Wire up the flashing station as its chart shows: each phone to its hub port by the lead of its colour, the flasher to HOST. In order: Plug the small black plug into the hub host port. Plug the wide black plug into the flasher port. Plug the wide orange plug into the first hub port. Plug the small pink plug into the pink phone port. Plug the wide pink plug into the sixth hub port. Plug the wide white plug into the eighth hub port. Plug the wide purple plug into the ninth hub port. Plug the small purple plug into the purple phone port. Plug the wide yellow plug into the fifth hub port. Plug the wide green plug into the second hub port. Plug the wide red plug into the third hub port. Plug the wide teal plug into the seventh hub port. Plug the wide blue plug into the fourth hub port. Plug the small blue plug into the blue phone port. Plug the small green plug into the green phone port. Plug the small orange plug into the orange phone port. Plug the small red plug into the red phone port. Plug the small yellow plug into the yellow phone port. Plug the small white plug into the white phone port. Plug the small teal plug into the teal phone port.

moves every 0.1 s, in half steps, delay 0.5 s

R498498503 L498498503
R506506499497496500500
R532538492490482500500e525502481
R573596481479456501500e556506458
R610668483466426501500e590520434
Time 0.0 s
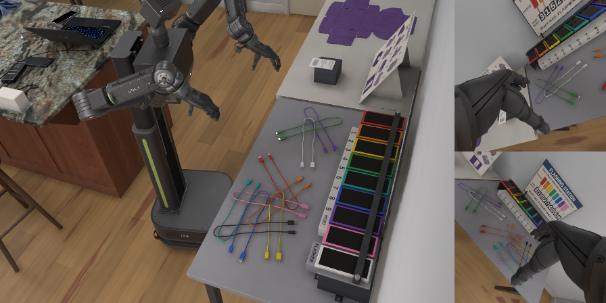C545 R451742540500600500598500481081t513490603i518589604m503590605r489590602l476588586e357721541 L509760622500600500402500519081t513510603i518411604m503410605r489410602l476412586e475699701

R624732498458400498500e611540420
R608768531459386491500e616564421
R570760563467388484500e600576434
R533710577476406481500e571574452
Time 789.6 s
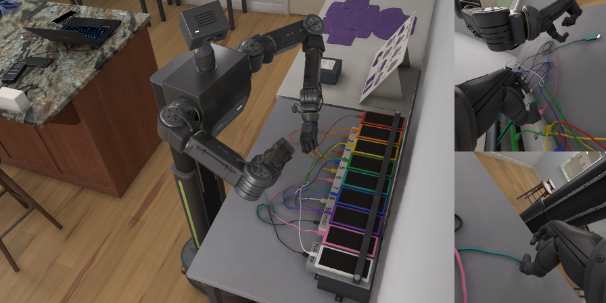C545 R495829544501599514401499517012t514522591i514557592m505537562r492534556l482533550e491755475 L546807556526595483545504589013t514478590i514442592m506463563r491466556l482467550e548730648

L510508559
R498500499 L504504531500500497500
hold
hold
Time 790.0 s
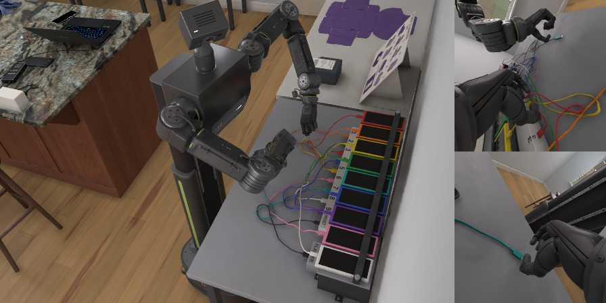C545 R496830548500599514400499506012t514522591i514557592m505537562r492534556l482533550e492760482 L550810582529594481545504589013t514478590i514442592m506463563r491466556l482467550e527725664

hold
hold
hold
hold
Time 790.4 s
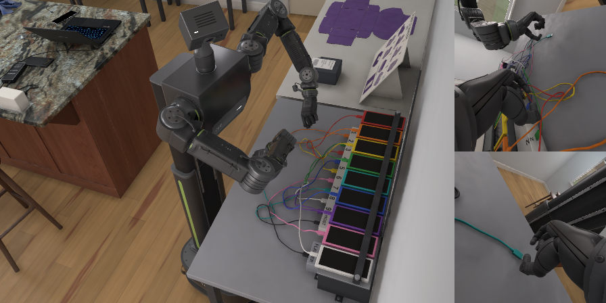C545 R496830548500599514400499506012t514522591i514557592m505537562r492534556l482533550e492760481 L552811589531593481545504589013t514478590i514442592m506463563r491466556l482467550e520725666

R495500496 L495498496
hold
L495498496
hold
R497500500
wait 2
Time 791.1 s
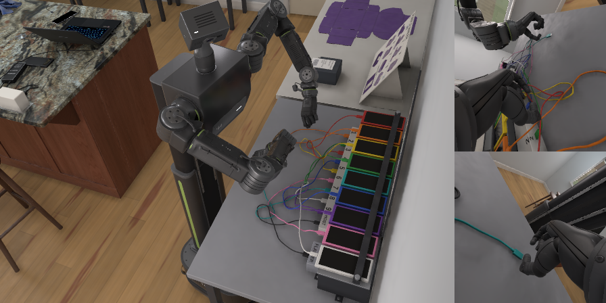C545 R496830548500599514400499506012t514522591i514557592m505537562r492534556l482533550e492760481 L552811589531593481545503589013t514478590i514442592m506463563r491466556l482467550e520725666

R497526500500494497500e489524511
R497548500499488494500e480542520
R497558500e477546523
R497550500e482536519
R498532499500498497500
R498516499
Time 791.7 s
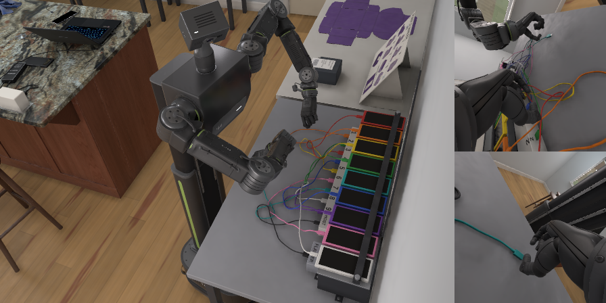C545 R496831548500599514400499506012t514522591i514557592m505537562r492534556l482533550e491761481 L552811589531593481545503589013t514478590i514442592m506463563r491466556l482467550e520725666

hold
hold
Rt500503500i500498501
Rt500505500i500496501
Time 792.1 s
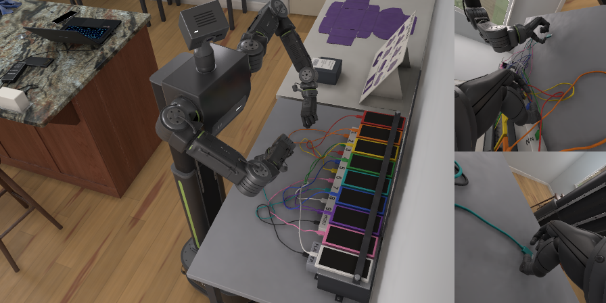C545 R496839548501599513400501501012t514522591i514557592m505537562r492534556l482533550e488768485 L552811589531593481545503589013t514478590i514442592m506463563r491466556l482467550e521724666

R498502499
Ri500496501
Ri500496501
Rt500501500
Rt500502500i500496501
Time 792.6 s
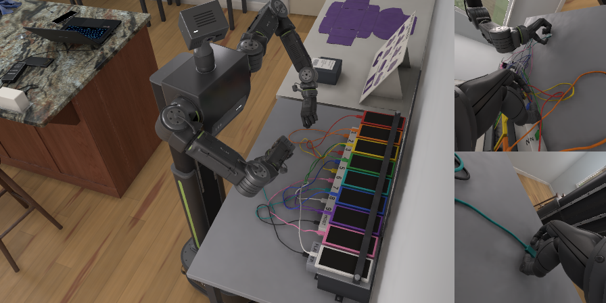C545 R496840548502599513400502501011t514523590i515556590m505537562r492534556l482533550e488768485 L552811589531593481545503589013t514478590i514442592m506463563r491466556l482467550e521724666

Rt501498500i500501501
R498502499t501508495i501492496m500500499r500500499l500500499
Rt503518489i504484490m500500497r500500497l500500498
Rt503524484i505479484
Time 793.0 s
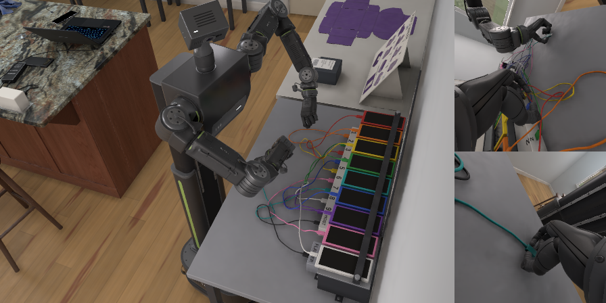C545 R496840548502599513400502501004t514527590i515551591m505537562r492534556l482533550e488768485 L552811589531593481545503589013t514478590i514442592m506463563r491466556l482467550e521724666

Rt503523485m500500497l501500498
Rt503524484i505478484m500500497r500500498l501501498
Rr500500498
Rt503524483m500500497r500500498l500500498
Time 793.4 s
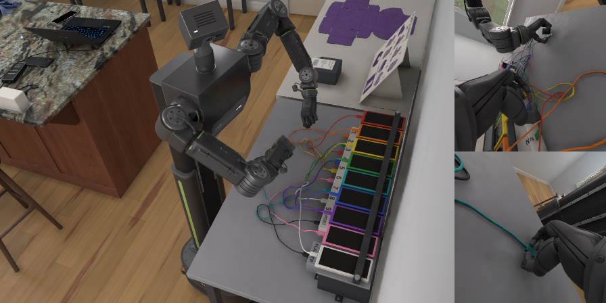C545 R496840548502599513400502501003t515528589i515549590m505537562r492534555l482533550e488768485 L552811589531593481545503589013t514478590i514442592m506463563r491466556l482467550e521724666

Ri505478483r500500498l500500498
hold
Rm500500498r500500498l500500498
hold
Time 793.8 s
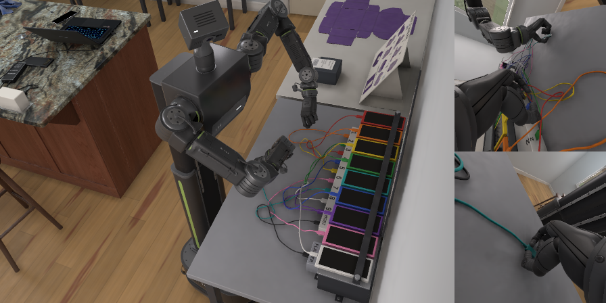C545 R496840548502599513400502501002t515528590i516549591m506537558r492534552l483533547e488768485 L552811589531593481545503589013t514478590i514442592m506463563r491466556l482467550e521724666

hold
R498482499m500501498r500501499l500501499
R500460500e514472488
R506436502500504500500t503523484i505479484e521458483
R513422500502512501500t502519488i504482488m500501499r499501498l500501499e522452479
R525414497503530502500t501516489i503484489e507460465
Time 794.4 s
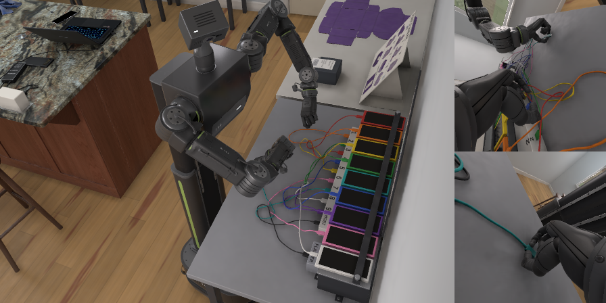C545 R496840548502599514400502501002t515529590i515549591m506537554r492534549l482533544e488768485 L552811589531593481545503589013t514478590i514442592m506463563r491466556l482467550e521724666

R542410492503548502500t502519488i504482487e496464453
R560408486504570501500t503521485i505480484r500501500e495450442
R573410481506586499500t504523483i505478482m500499501e488448435
R584420474507596498500t504524482i505478481e479454433
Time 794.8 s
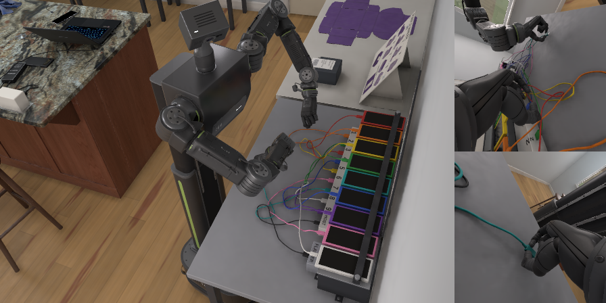C545 R497833548502599514400502502002t515528591i515549591m506538552r492535548l482534543e490762482 L552811589531593481545503589013t514478590i514442592m506463563r491466556l482467550e521724666

R593434469507600498500e471468437
R599454461507600498500e466478443
R604472455507602495500
R609486448505600494500
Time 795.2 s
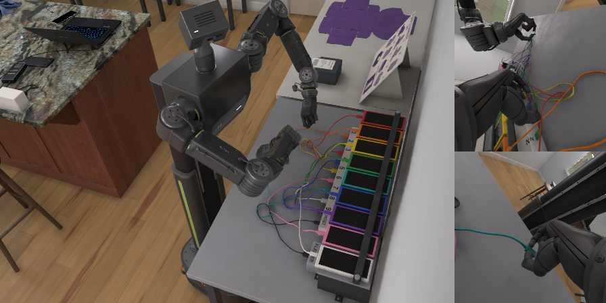C545 R504819547506599514405501531003t514528590i515549592m506539552r491536547l482535542e490755473 L552811589531593481545503589013t514478590i514442592m506463563r491466556l482467550e521724666

R609496448503598492500
R601504449503592492500
R587510454502582491500e491494488
R563512465501562493500e496492492
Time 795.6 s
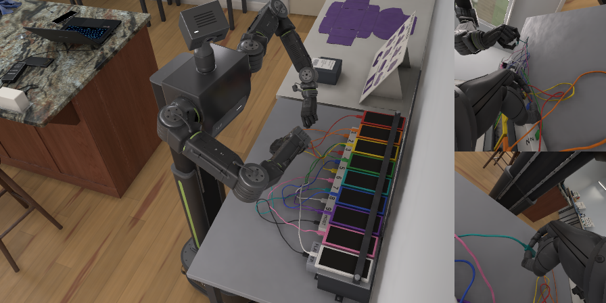C545 R520809542514598511436500577002t515529590i516549592m506538553r492536547l482535542e485750464 L552811589531593481545503589013t514478590i514442592m506463563r491466556l482467550e520724666

R543512475501542496500
R533512480501532496500
R532514479500528497500t503522484i505479482
R539516477500526497500t502518488i504482486m500501499r500501499
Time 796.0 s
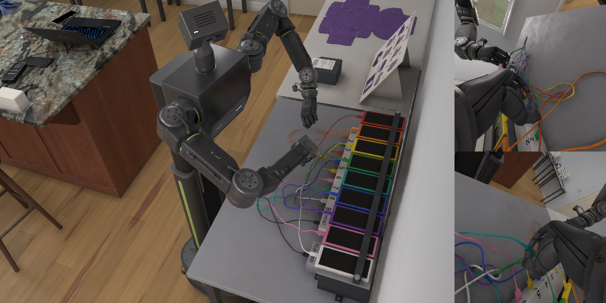C545 R538808533521598503485500599002t515529591i516549592m506538553r492536547l482535542e482750460 L552811589531593481545503589013t514478590i514442592m506463563r491466556l482467550e520724666

R547518473500524497500t501514492i503486490m500501498l500501499
R551516471500518497500t501511494i502488492m500501499
R551514471t501514492i503486490
R547510473t502516490i503484488m500499501l500499501
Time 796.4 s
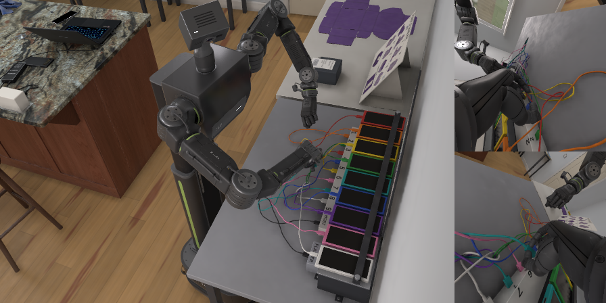C545 R546810529523597497512500599002t515529591i516549592m506538553r492536547l482535542e482749460 L552811589531593481545503589013t514478590i514442592m506463563r491466556l482467550e520724666

R541508477t502519489i502482487r500500501
R527504485t504521487i504480485
Rt505523484i505479482
Rt505524483i505478481
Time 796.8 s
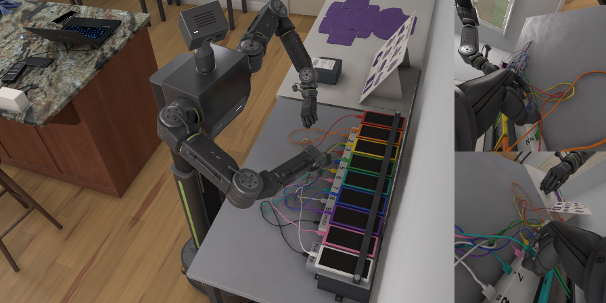C545 R554813524524597494524500597003t515528590i517549591m506539551r492537546l481536542e483751462 L552811589531593481545503589013t514478590i514442592m506463563r491466556l482467550e520724666

Rt504521487i505480485
Rt503517491i504484489m500501499r500500499l500501499
Rt502512494i502488492
Rt502511494
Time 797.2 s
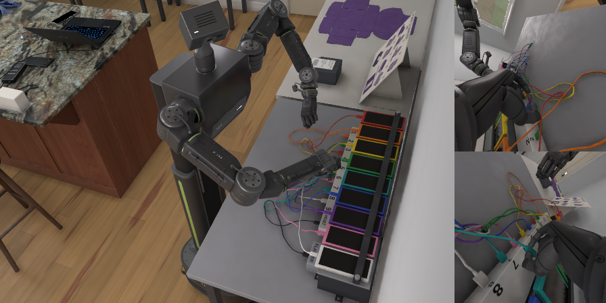C545 R561815521524597494525500597003t513528590i516549591m506538552r492537547l481535543e485753465 L552811589531593481545503589013t514478590i514442592m506463563r491466556l482467550e520724666

Rm500500501l501500500
hold
hold
hold
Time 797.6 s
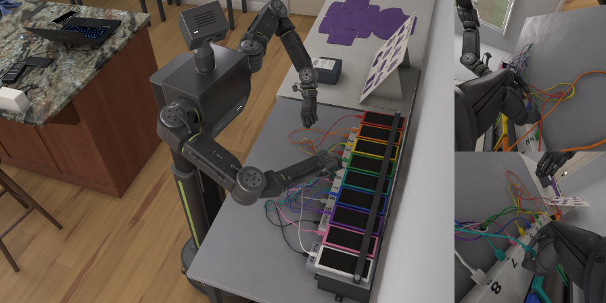C545 R561815521524597494525500597003t514528591i515549591m506538552r492537547l481536542e485753465 L552811589531593481545503589013t514478590i514442592m506463563r491466556l482467550e520724666

hold
hold
hold
hold
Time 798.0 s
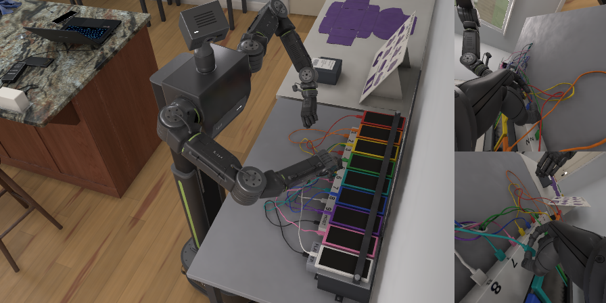C545 R561815521524597494525500597003t515528590i518548591m506538552r492537546l482536542e485753465 L552811589531593481545503589013t514478590i514442592m506463563r491466556l482467550e520724666

R502500497504506498500
R506500492508510496500
R511500489512514494500
R511500489512514494500e491508495
R508500493509512495500t503511495r500500501l500499501
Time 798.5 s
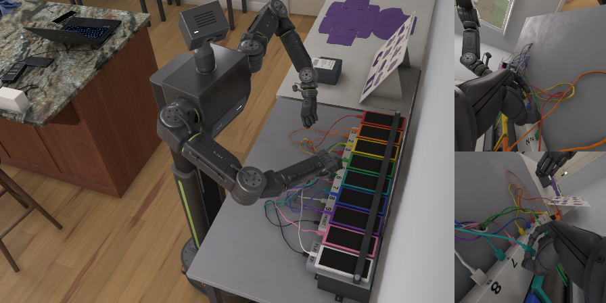C545 R561815521524597494525500597002t514528590i518548591m506538552r492537546l482536542e485753465 L552811589531593481545503589013t514478590i514442592m506463563r491466556l482467550e520724666

hold
hold
hold
hold
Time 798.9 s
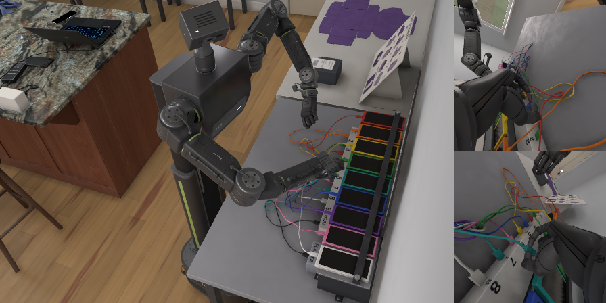C545 R563815520526597497530495595002t514528590i518548591m506538552r492537546l482536542e484754464 L552811589531593481545503589013t514478590i514442592m506463563r491466556l482467550e520724666

R504498495
R511496493500500503500
R511496493
R509498495
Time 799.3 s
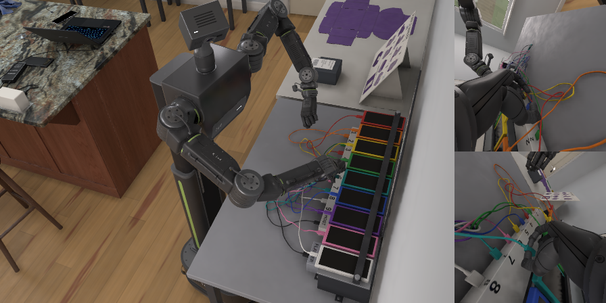C545 R564815519527596499534492594003t515528590i518548591m506538552r492537547l481535543e483754464 L552811589531593481545503589013t514478590i514442592m506463563r491466556l482467550e520724666

hold
R502500497
R501500493502502501500t503513493i500488492
R501502493502506504500t503516491i500486490
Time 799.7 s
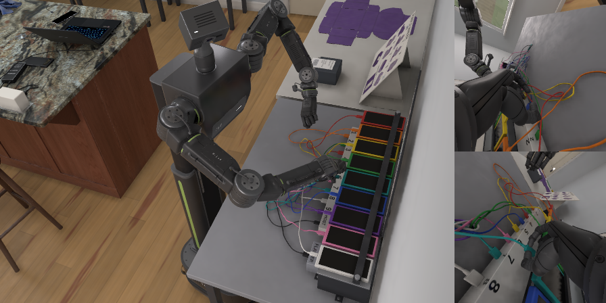C545 R565815519527596499534492594003t515528590i518548591m506538552r492537547l481535543e484755465 L552811589531593481545503589013t514478590i514442592m506463563r491466556l482467550e520724666

R499502492501508508500t503518489i501484488
R501500493499512514500t504521487i504482486
R501496496490514523500t503523486i504480484
R504492498483516528500t504525483i505478481
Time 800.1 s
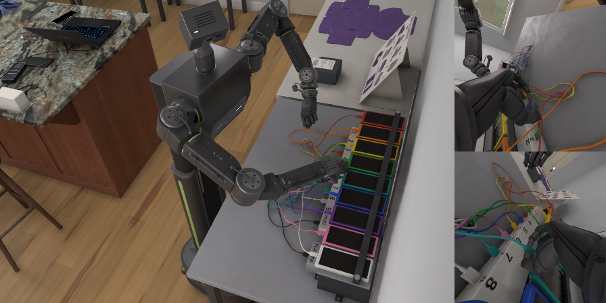C545 R566815518526597499534492594003t516528590i518548591m506538552r492537547l481535543e485755466 L552811589531593481545503589013t514478590i514442592m506463563r491466556l482467550e520724666

R505490497486510522500
R507490495494502511500
R506496492511496499500
R506502489525496491500
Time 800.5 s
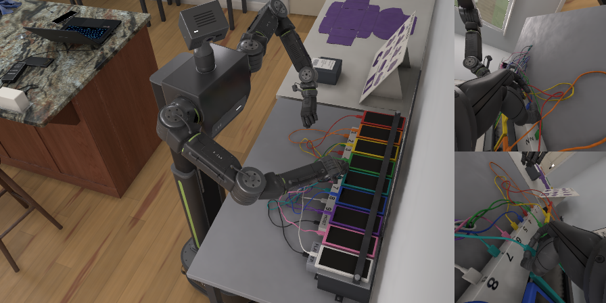C545 R566815518521598498538494592003t516528590i516549591m506538552r492537547l481535543e486753467 L552811589531593481545503589013t514478590i514442592m506463563r491466556l482467550e521724666

R506506489529504489500
R506504489522512492500
R506500492504510498500
R506494492486502504500e518474506
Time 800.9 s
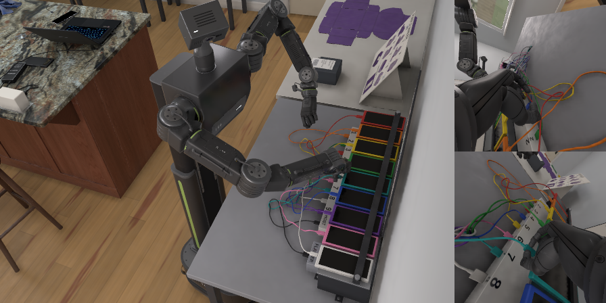C545 R567814518510599491542504591002t518529591i516549591m506538552r492537547l481535543e490751470 L552811589531593481545503589013t514478590i514442592m506463563r491466556l482467550e521724666

R507496491488500506500e517474508
R506498489497502500500
R504500488504504498500t499523482
Rt498521485
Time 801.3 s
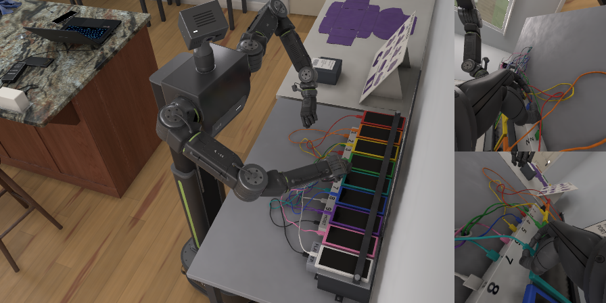C545 R567815519514599504543490590002t519529591i515549591m506538552r492537547l481535543e487756469 L551811589531593481545503589013t514478590i514442592m506463563r491466556l482467550e521724666

hold
Rt497520487
hold
hold
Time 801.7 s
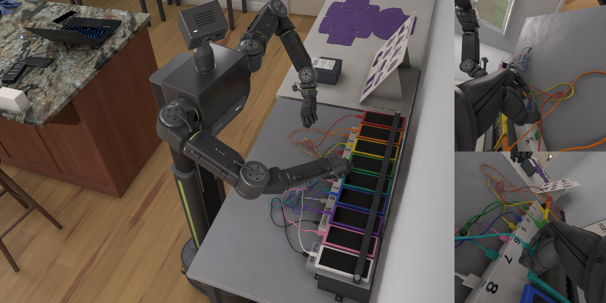C545 R568814519513599500544495590000t521531590i515549591m506538552r492537547l481535543e488753469 L552811589531593481545503589013t514478590i514442592m506463563r491466556l482467550e521724666

R502500491503494500500
R499500492504486498500i506477480
R499500492506480499500
R498500493506476499500
R498500493506476499500
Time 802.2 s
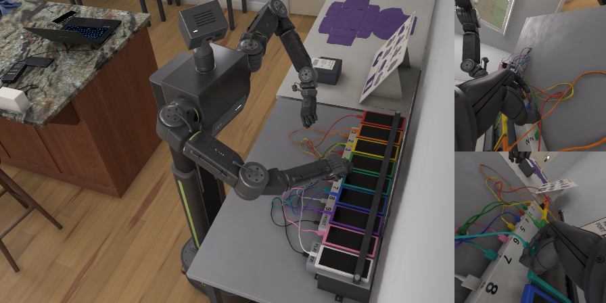C545 R568814518513599501544493589000t520531589i515549591m506538552r492537547l481535543e488753469 L552811589531593481545503589013t514478590i514442592m506463563r491466556l482467550e521724666

R499500494507478498500
R501500496504484498500t496519487i506477479
hold
hold
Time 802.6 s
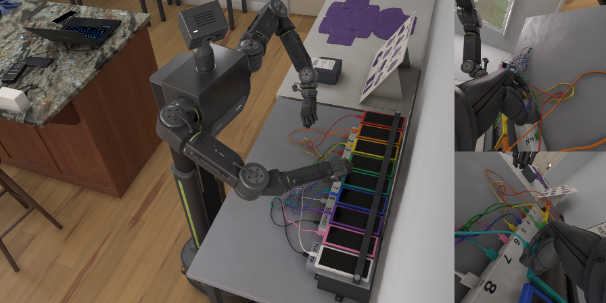C545 R568814518514599505535491593000t520531589i515549591m506538552r492537547l481535543e488755471 L552811589531593481545503589013t514478590i514442592m506463563r491466556l482467550e521724666

hold
hold
R501500496507500498500
R502500494515500494500
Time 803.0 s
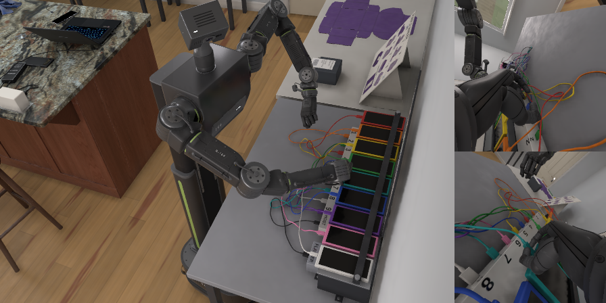C545 R568814518514599509526488596000t520531589i515549591m506538552r492537547l481535543e489756473 L552811589531593481545503589013t514478590i514442592m506463563r491466556l482467550e521724666

R501500493519500492500
R501500493520500490500
R501498493520500490500t495519488i506477478
R503496492519502492500
hold
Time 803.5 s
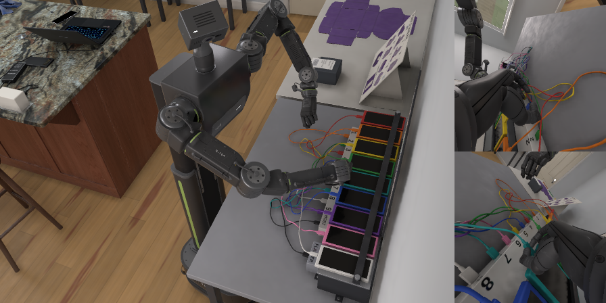C545 R568814518514598510525486596000t519531589i515549591m506538552r492537547l481535543e488757473 L552811589531593481545503589013t514478590i514442592m506463563r491466556l482467550e521724666

hold
R505500494504500498500
R505504494504500498500
R505506494500500500500
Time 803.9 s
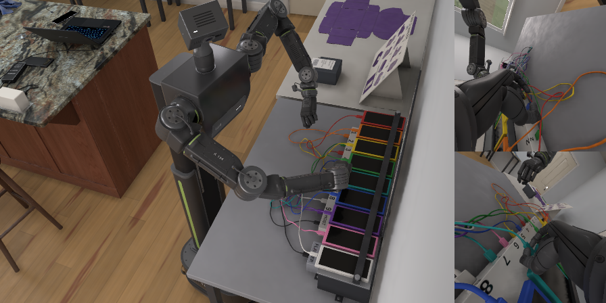C545 R568814518519596521524474594000t519531589i515549591m506538552r492537547l481535543e486761473 L552811589531593481545503589013t514478590i514442592m506463563r491466556l482467550e521724666

R505504494493500502500
R507500495i506476477
R507496495
hold
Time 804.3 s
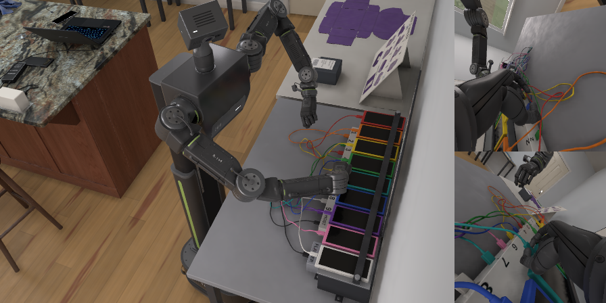C545 R568814518521594526523470592000t519531589i515549591m506538552r492537547l481535543e485763473 L551811589531593481545503589013t514478590i514442592m506463563r491466556l482467550e521724666

hold
hold
R505496494
R505494494503502500500
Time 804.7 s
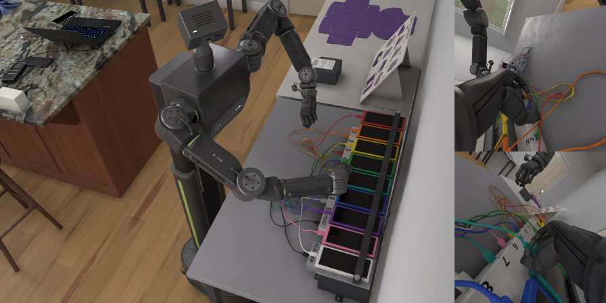C545 R568815518520595523523472593000t518531589i515549591m506538552r492537547l481535543e486762474 L551811589531593481545503589013t514478590i514442592m506463563r491466556l482467550e521724666

R506494492507502498500
R506494492511500496500
R506494492512500494500
R506496492511500496500
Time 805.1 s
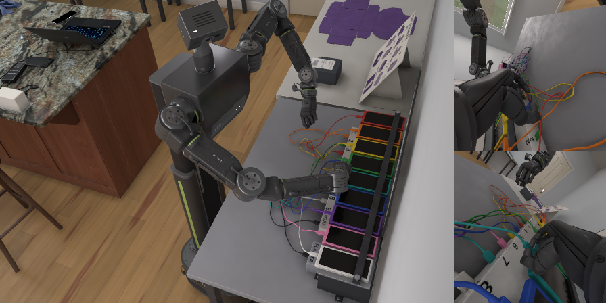C545 R568814518520595523523473593000t518531589i515549591m506538552r492537547l481535543e486762474 L551811589531593481545503589013t514478590i514442592m506463563r491466556l482467550e521724666

R505502494
R507506495
R507506495494502501500
R507504495488502506500
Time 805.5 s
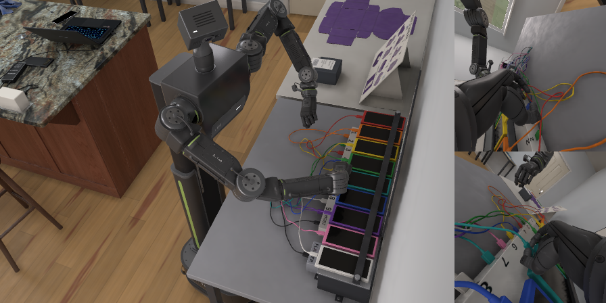C545 R568814518521594526523469592000t518531589i516549591m506538552r492537547l481535543e485763474 L551811589531593481545503589013t514478590i514442592m506463563r491466556l482467550e521724666

R507498495485500506500e515474497
R507494495488500506500
R506494492496500502500
R506496492504502498500
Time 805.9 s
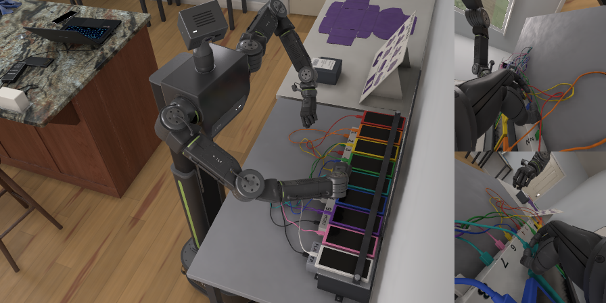C545 R568814518522593530523465591000t518531590i516549591m506538552r492537547l481535543e485764474 L551811589531593481545503589013t514478590i514442592m506463563r491466556l482467550e521724666

R506498492
R506498492505502497500
hold
hold
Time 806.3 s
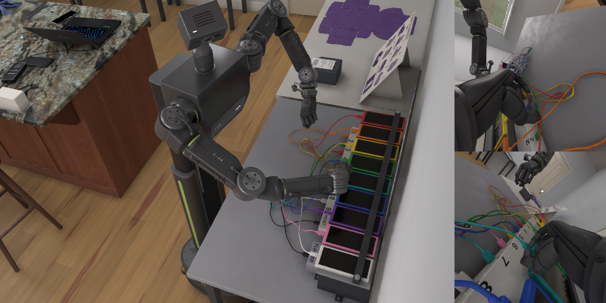C545 R568814518520595523523473593000t518531590i516549591m506538552r492537547l481535543e487761473 L551811589531593481545503589013t514478590i514442592m506463563r491466556l482467550e521725666

hold
R501498496500500500500t499515491i504480484
R500498497t498505498i501492496
R498500499t500499500i500501500
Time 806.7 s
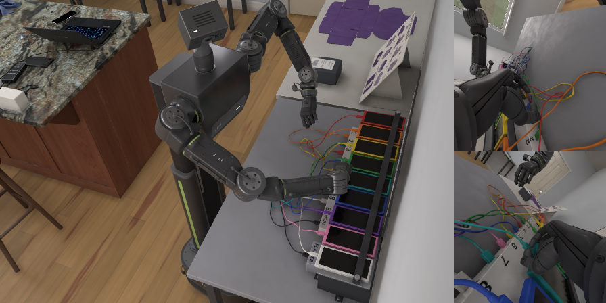C545 R569814518521594525524470592000t517531590i516549591m506538552r492537547l481535543e486762474 L552811589531593481545503589013t514478590i514442592m506463563r491466556l482467550e521725666

R497500500497502500500t500499500
R491500505484508508500t500498500i500502500
R482500514469516514500t500498500i500502500
R474498517458522521500t499494500i499506500m500499501r500499501l500500501
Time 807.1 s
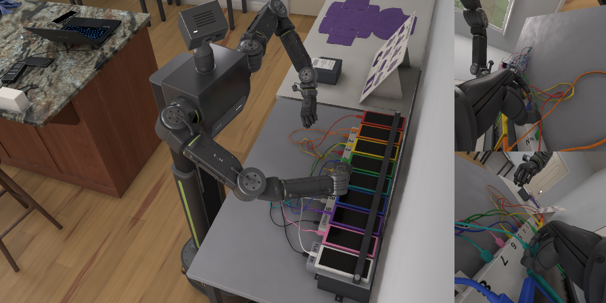C545 R569814518521594526524470592001t518530590i516549591m506538552r492537547l481535543e486762473 L552811589531593481545503589013t514478590i514442592m506463563r491466556l482467550e521724666

R471496518456524521500t497493501i499506500m500499505r500500503
R477496513468518515500t496493501i499504500m500498506r500499504l501498504
Rt498498500m500499506r500498506l500499503
Rm500500505l501499505
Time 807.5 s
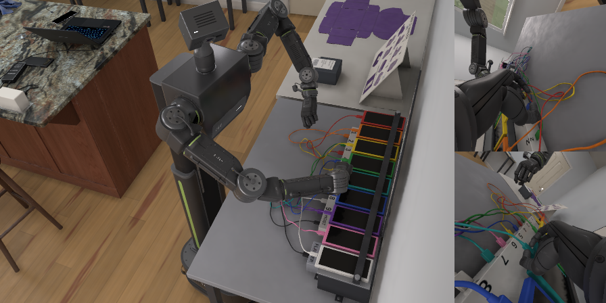C545 R568815518519597517528478593005t518528590i515551591m506538552r492537547l481535543e486760471 L552811589531593481545503589013t514478590i514442592m506463563r491466556l482467550e521724666

Rr500500502
R496498499m500500502r500500502l501499502
Rm500500501l500500501
Rt500505500i501495500r500499502l500500501
